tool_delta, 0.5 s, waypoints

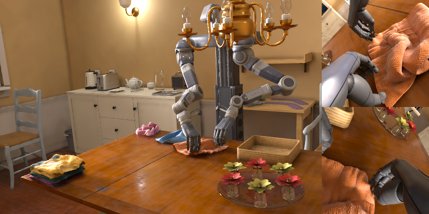R 138 559 1624, 0 100 0, 39 0 -92, 0, tips 17 49 121, 22 60 126, 4 56 124, -13 52 122, -28 53 109. L 290 559 1709, -5 100 -4, 73 7 68, 46, tips 15 -16 124, 21 -77 125, 4 -77 125, -13 -78 122, -27 -80 110. Base. Camera 1362, -1 19 98, 100 7 0

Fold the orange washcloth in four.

R500501499500500500500t505532478i497472487m501490495r500500500l500500500 L501500500t500500500i500500500m500501500r500500500l500500500 B500500500
